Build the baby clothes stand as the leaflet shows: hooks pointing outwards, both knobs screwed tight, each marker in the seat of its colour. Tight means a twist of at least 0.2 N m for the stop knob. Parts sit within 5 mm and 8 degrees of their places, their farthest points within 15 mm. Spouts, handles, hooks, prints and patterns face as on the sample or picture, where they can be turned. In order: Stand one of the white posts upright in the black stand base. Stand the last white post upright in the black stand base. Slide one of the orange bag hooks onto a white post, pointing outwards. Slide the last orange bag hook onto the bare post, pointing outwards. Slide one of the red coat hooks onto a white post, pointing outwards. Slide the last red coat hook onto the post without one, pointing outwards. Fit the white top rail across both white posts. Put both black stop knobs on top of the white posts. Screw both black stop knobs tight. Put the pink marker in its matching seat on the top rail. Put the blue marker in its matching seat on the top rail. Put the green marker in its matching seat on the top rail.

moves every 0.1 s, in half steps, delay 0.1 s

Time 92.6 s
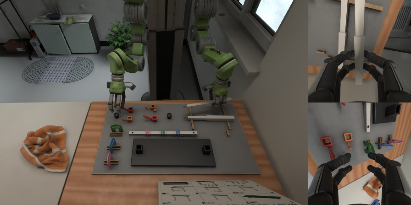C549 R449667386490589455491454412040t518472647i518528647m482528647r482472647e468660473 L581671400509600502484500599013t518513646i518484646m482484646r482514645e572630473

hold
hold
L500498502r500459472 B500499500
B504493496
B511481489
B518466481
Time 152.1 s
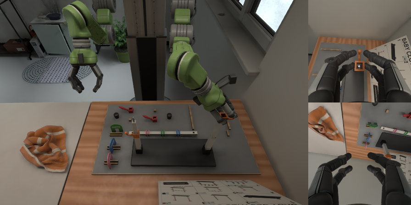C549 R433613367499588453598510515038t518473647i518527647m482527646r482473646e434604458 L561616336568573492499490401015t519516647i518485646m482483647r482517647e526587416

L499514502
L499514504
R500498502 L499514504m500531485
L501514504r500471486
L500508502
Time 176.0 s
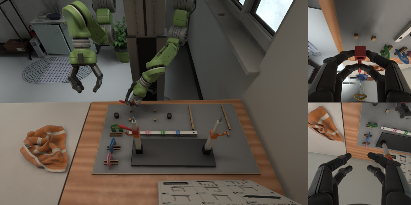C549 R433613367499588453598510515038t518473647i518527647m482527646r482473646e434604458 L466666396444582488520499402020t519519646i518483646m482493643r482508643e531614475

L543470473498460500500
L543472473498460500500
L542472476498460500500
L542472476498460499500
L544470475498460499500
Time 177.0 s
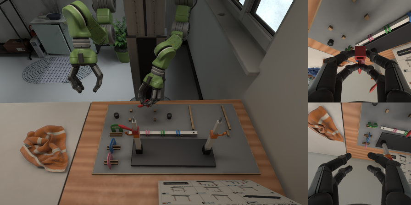C549 R433613367499588453598510515038t518473647i518527647m482527646r482473646e434604458 L489652381467581452579496439020t519519646i518483646m482493643r482508643e534612483

L541472474498460499500
L543472473498460499500
L541470474498460499500
L541470474498460499500
L541472474498460500500
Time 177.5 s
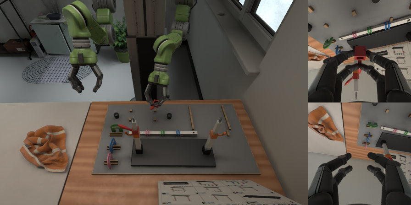C549 R433613367499588453598510515038t518473647i518527647m482527647r482473646e434604458 L500645374487581442595495471020t519519646i518483646m482493643r482508643e533611481

L543470473498460500500
L543470473498458499500
L541470474498458499500
L541472472496460499500
L541472472498460499500
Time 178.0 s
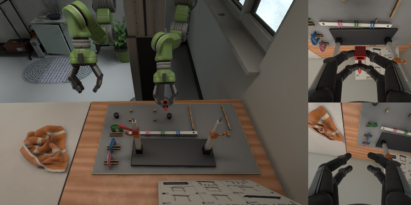C549 R433613367499588453598510515038t518473647i518527647m482527646r482473646e434604458 L512638366508579440600495506020t519519646i518483646m482493643r482508643e531610474

L543470471498460499500
L541470474498460500500
L543470471498460500500
L541470472498460499500
L543470471498460499500
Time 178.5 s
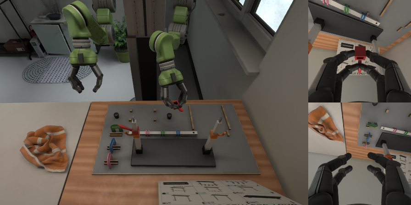C549 R433613367499588453598510515038t518473647i518527647m482527647r482473646e434604458 L523630359529578445591495541020t519519646i518483646m482493643r482508643e527607462

L541470472498460499500
L543470471498460499500
L543470471498460500500
L543470471498460500500
L543470471498460499500
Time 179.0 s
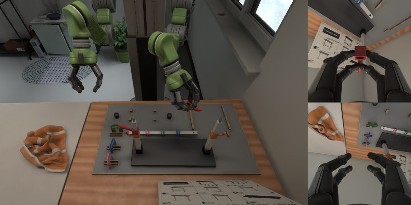C549 R433613367499588453598510515038t518473647i518527647m482527646r482473646e434604458 L535623351547577457571495570020t519519646i518483646m482493643r482508643e524601448

L543470471498460499500
L543470471498460499500
L543470471498460500500
L543470471498460500500
L543470471496460501500
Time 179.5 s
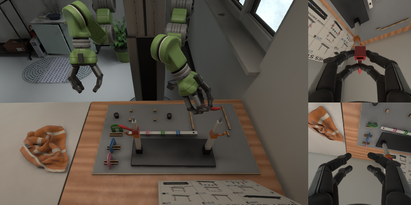C549 R433613367499588453598510515038t518473647i518527647m482527646r482473646e434604458 L546616344559577476542496591020t519519646i518483646m482493643r482508643e523591431

L543470471496460499500
L545470471498460499500
L545470471498462500500
Re500498498 L539482474498466500500e512450438
L532494478498472500500
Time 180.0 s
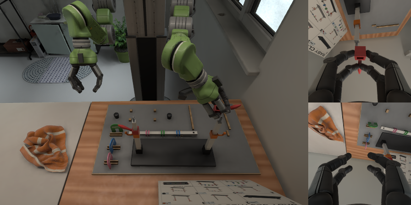C549 R433613367499588453598510515038t518473647i518527647m482527646r482473646e434604458 L557609337565576496509498600020t519519646i518483646m482493643r482508643e525577415

L522508489498484500500
L509514496
L503514503
hold
hold
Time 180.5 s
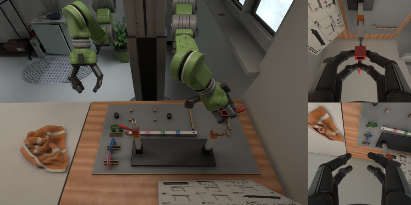C549 R433613367499588453598510515038t518473647i518527647m482527647r482473646e434604458 L560612335565576500501499600020t519519646i518483646m482493643r482508643e526575411

hold
hold
L499502504500500498500
L497504507
L497510507500498498500
L499516504
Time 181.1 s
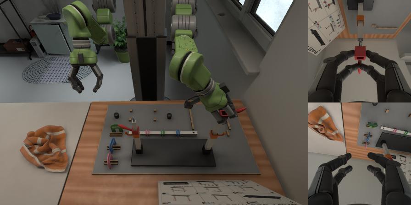C549 R433613367499588453598510515038t518473647i518527647m482527647r482473646e434604458 L560613335565576500501499600020t519519646i518483646m482493643r482508643e526576412

L500522502
L500524502
L500522502
L501518504
L499514504
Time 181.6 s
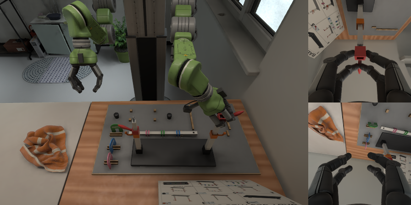C549 R433613367499588453598510515038t518473647i518527647m482527646r482473646e434604458 L560619335566575501500499600020t519519646i518483646m482493643r482508643e526578412

L499514504
L499512502
L500512502
hold
hold
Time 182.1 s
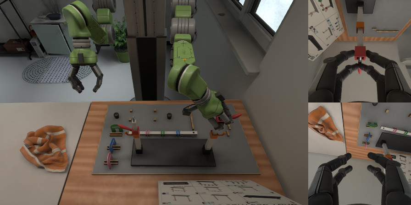C549 R433613367499588453598510515038t518473647i518527647m482527647r482473646e434604458 L560622335566575501501499600020t519519646i518483646m482493643r482508643e526579412

hold
hold
hold
L499498504
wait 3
L501516504
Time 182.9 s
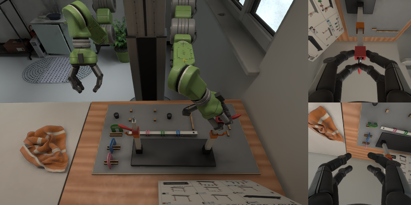C549 R433613367499588453598510515038t518473647i518527647m482527646r482473646e434604458 L560622335566575500501499600020t519519646i518483646m482493643r482508643e526579412

L501534504
L501550504
L500554502
L500548502
L500538502
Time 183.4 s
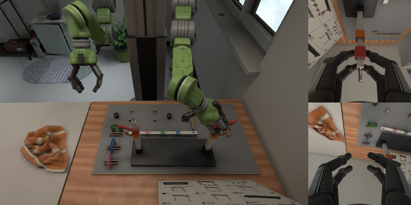C549 R433613367499588453598510515038t518473647i518527647m482527646r482473646e434604458 L560634335566575501500499600020t519519646i518483646m482493643r482508643e526581412

L500528502t500492497i500509497
L499520504t500494498i500507498
L499510504t500498499i500502499
Lt500501500i500499500m500499500r500501500
Lt500502500i500499500m500498500r500502500
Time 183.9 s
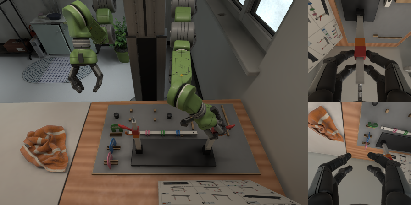C549 R433613367499588453598510515038t518473647i518527647m482527646r482473646e434604458 L560639336566575501501499600022t519520646i518481646m482493643r482508643e526582412

L500498502t500502500i500499500m500497500r500503500
Lt500502500i500498500m500497500r500503500
Lt500505500i500494500m500492501r500509501
Lt500506501i500493500m500486503r500513503
Lt500504500i500494500m500486503r500513503
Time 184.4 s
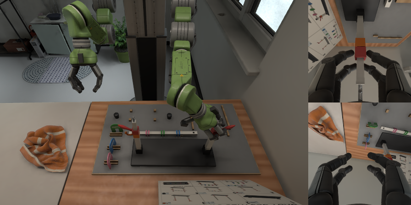C549 R433613367499588453598510515038t518473647i518527647m482527647r482473646e434604458 L560639335566575500501499600033t519525646i518476646m482484644r482517644e526582412

Lm500489502r500510502
Lm500494501r500506501
Lr500503501
hold
hold
L484480504t500496500i500505500m500504500r500496500
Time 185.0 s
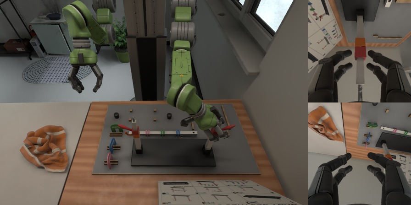C549 R433613367499588453598510515038t518473647i518527647m482527646r482473646e434604458 L560639335566575500501499600038t519527646i518473647m482474646r482527646e526582412

L464460504r500495500
L440448508499500504500i500505500m500504500
L428456517500500508500t500496500i500504500m500504500r500495500
L427498531501500520500i500503500
L435546546501500531500t500499500i500503499r500497499
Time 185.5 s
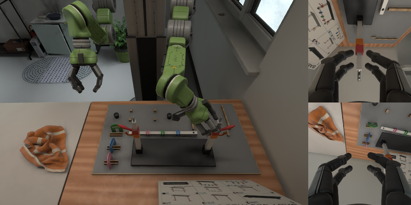C549 R433613367499588453598510515038t518473647i518527647m482527647r482473646e434604458 L547630337562578500501500600026t519522646i518479646m482479646r482521646e521581415

L443578554500500537500t500496499i500509498m500508498r500492498
L445584554500502537500t499500500i500501500m500501500r500499500
L445586554500502537500t500497499i500504499m500504499r500496499
L444586552501500539500t500501501i500496501m500497501r500504501
L442586553501500539500r500503501
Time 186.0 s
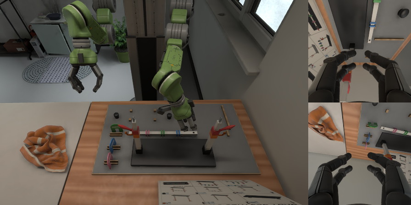C549 R433613367499588453598510515038t518473647i518527647m482527646r482473646e434604458 L531650350536593499503500600018t519519645i518484645m482483645r482516645e523592428

L446584552499500537500t500501501
L453578546500500533500
L466570537501500529500
L478558522499500521500
L489550515499500515500
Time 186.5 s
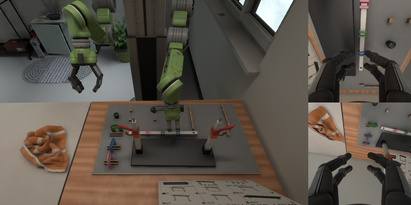C549 R433613367499588453598510515038t518473647i518527647m482527647r482473646e434604458 L518670360508600499502501600023t519520646i518481646m482481646r482519646e526600437

L495534505
L497526505
L499514502
hold
hold
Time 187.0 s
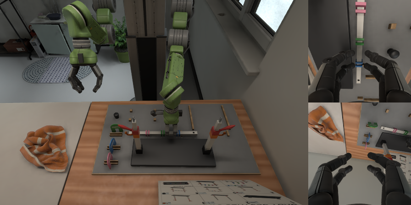C549 R433613367499588453598510515038t518473647i518527647m482527646r482473646e434604458 L517678361504600498502501600023t519520646i518481646m482481646r482519646e526602438

hold
hold
L502516500
L502532500500502502500
L502538501
L500532500500500500500
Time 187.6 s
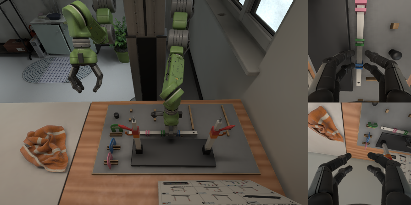C549 R433613367499588453598510515038t518473647i518527647m482527646r482473646e434604458 L517682361503600499503501600023t519520646i518481646m482481646r482519646e526602436

L500526502
L500518502
hold
L500502502
hold
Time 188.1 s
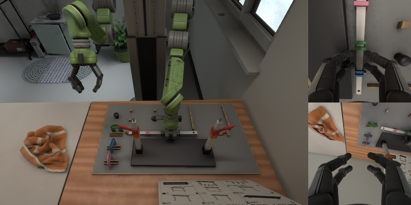C549 R433613367499588453598510515038t518473647i518527647m482527646r482473646e434604458 L517687361504600499503501600023t519520646i518481646m482481646r482519646e526603435

Lt500495500i500504500m500504500r500495500
hold
Lt500495500i500504500m500504500
Lt500495500i500504500m500504500r500495500
Lt500499500i500501500m500500501r500499500
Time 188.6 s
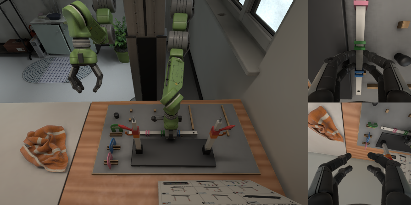C549 R433613367499588453598510515038t518473647i518527647m482527646r482473646e434604458 L517687361504600499503501600014t519514647i518484647m482484647r482514647e526603435

Lt500488494i500518492m500518492r500482492
Lt500476487i500535480m500535480r500466480
Lt500468479i500544468m500544468r500457468
L500492502t500470481i500543470m500543470r500458470
L500484502
L499476502
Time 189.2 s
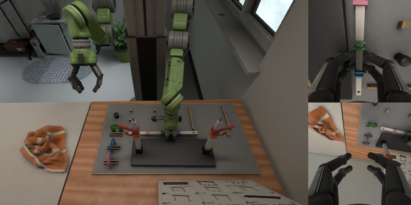C549 R433613367499588453598510515038t518473647i518527647m482527647r482473646e434604458 L517687361504600499503501600010t519512645i518486646m482486645r482512645e526603436

L498470500
L500468502
Re500498498 L500466502e500502502
L500472502
L500478502
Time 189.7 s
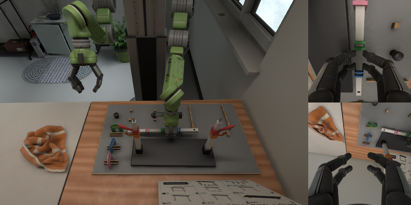C549 R433613367499588453598510515038t518473647i518527647m482527646r482473646e434604458 L517680361504600499503501600010t519512645i518486646m482486645r482512645e526603437

L500482502
L500490502
hold
hold
hold
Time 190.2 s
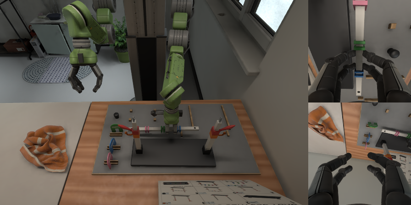C549 R433613367499588453598510515038t518473647i518527647m482527647r482473646e434604458 L517677361504600499503501600010t519512645i518486646m482486645r482512645e526602437

hold
L500498500
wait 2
L500498502
hold
L500494502
L500476500500504502500
L500458498500508502500
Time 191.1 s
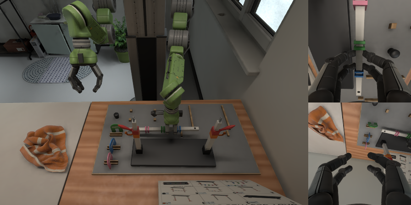C549 R433613367499588453598510515038t518473647i518527647m482527646r482473646e434604458 L517676361503600499504501600010t519512645i518486646m482486645r482512645e526602437

L499454496500520500500
L497464497500532500500
L497468495502540500500
L497470495502540500500
L496470493502540500500
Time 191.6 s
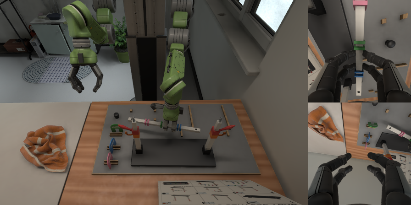C549 R433613367499588453598510515038t518473647i518527647m482527646r482473646e434604458 L517667359503600499530500595010t519512645i518486646m482486645r482512645e526600436

L496472493500540502500
L496470491500540502500
L498470492502538500500
L496470491502538500500
L496472491502540500500
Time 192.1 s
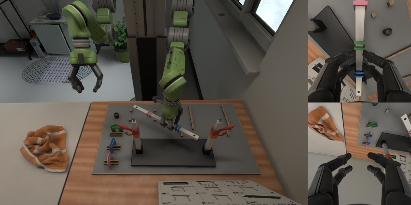C549 R433613367499588453598510515038t518473647i518527647m482527646r482473646e434604458 L516660356503600499561499579010t519512645i518486646m482486645r482512645e526598434

L496472491500540500500
L496470493500540500500
L496470493500538502500
L496470493502538501500
L498472490502540500500
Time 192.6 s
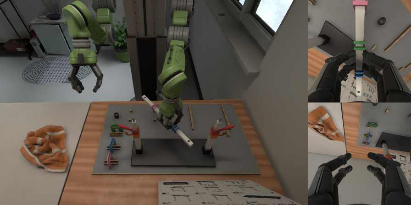C549 R433613367499588453598510515038t518473647i518527647m482527646r482473646e434604458 L515653354502600499585499553010t519512645i518486646m482486645r482512645e525595431

L496470491502540500500
L496472491502540500500
L496470491500538500500
L496470493500540500500
L496470493500540500500
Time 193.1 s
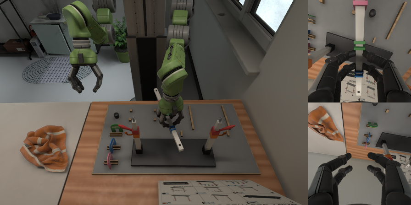C549 R433613367499588453598510515038t518473647i518527647m482527646r482473646e434604458 L514646351502600499598498520010t519512645i518486646m482486645r482512645e524592428

L496472493502540500500
L496470491502538500500
L496472493502538501500
L496470491502540501500
L498472492500540500500
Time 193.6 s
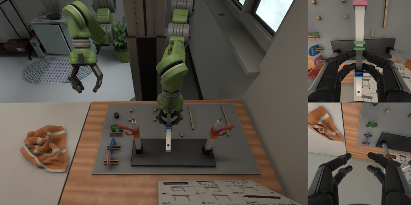C549 R433613367499588453598510515038t518473647i518527647m482527646r482473646e434604458 L512639348501600500599499485010t519512645i518486646m482486645r482512645e524589424

L496470493500540500500
L496470493502538500500
L496470493502540500500
L496470491500540500500
L496472493500540500500
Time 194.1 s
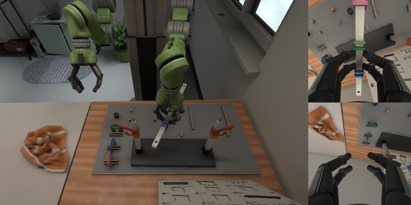C549 R433613367499588453598510515038t518473647i518527647m482527646r482473646e434604458 L512632345501600500587499451010t519512645i518486646m482486645r482512645e523585421

L496470493502538500500
L496472493502538500500
L496470491500540500500
L496470493500540500500
L498470492502538500500t499471482i500543469m500542469r500459471
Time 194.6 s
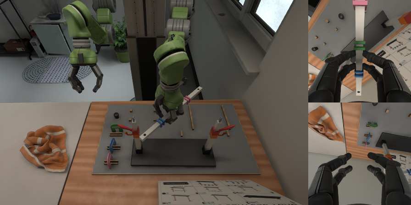C549 R433613367499588453598510515038t518473647i518527647m482527646r482473646e434604459 L510625343501600500565499424010t519512645i518486646m482486645r482512645e522581417

L496470493502538500500
L498470492500540500500
L496470493500540500500
L498470492500540500500
L496470493502538500500
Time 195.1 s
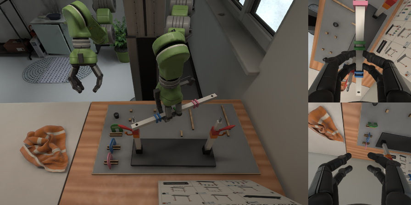C549 R433613367499588453598510515038t518473647i518527647m482527646r482473646e434604459 L509618340501600500535500406010t518512645i518486645m482486645r482512645e521576413

L496472493502538500500
L496472493500540500500
L496472491500540500500
L496478491500534500500
L496494493500522500500
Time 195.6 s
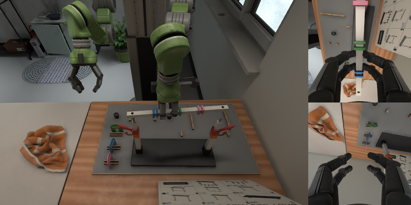C549 R433613367499588453598510515038t518473647i518527647m482527646r482473646e434604459 L508612337501600501502501400010t518512645i518486645m482486645r482512645e520572410

L500510498
L500510502
hold
hold
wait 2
L500498502500500498500
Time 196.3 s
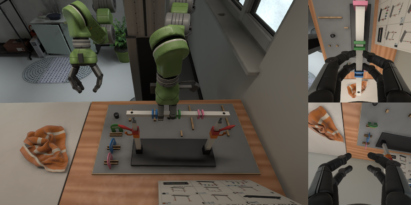C549 R433613367499588453598510515038t518473647i518527647m482527647r482473646e434604459 L508614336501600501498501400010t518512645i518486645m482486645r482512645e520573409

L500500502
L500504502
L503512503500498500500
L503512503
L503510503
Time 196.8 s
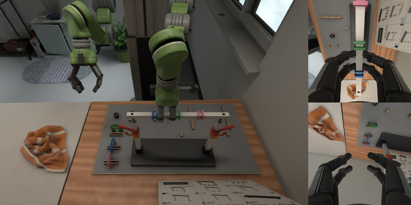C549 R433613367499588453598510515038t518473647i518527647m482527646r482473646e434604459 L508616336502600501499501400010t518512645i518486645m482486645r482512645e520574409

L501506504
L501510504
L501512504
L501512504
hold
